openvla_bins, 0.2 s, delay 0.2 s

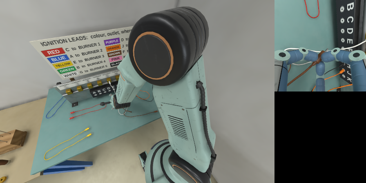R -169 70 690, -36 9 93, 29 -93 21, 10, tips 0 -14 132, 10 5 132, -12 7 132. Base. Camera 1547, 0 -62 -78

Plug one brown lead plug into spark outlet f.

131 110 165 131 138 154 0 128 128 128 128 128 128 128 128 128 128 128 128
